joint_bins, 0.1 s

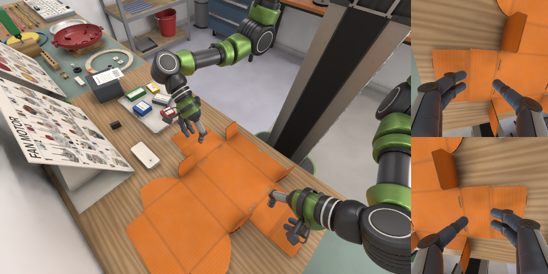R joints 9 8 89 53 -101 89, 509 -170 866, 0 22 -97, 0 -97 -22, 39, tips 0 -29 145, 12 28 147, -12 27 146. L joints 10 8 89 54 -102 89, 508 180 865, 0 -23 -97, 0 -97 23, 47, tips 0 32 147, 12 -31 148, -12 -31 148. Torso joints 692. Base. Camera 751 143 1391, -41 -43 -80, -74 68 1

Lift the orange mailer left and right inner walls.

128 128 128 128 128 128 80 128 128 128 128 128 128 128 128 128 128 128 128 128 128 128 224 128 141 126 128 121 127 128 115 126 128 128 128 128
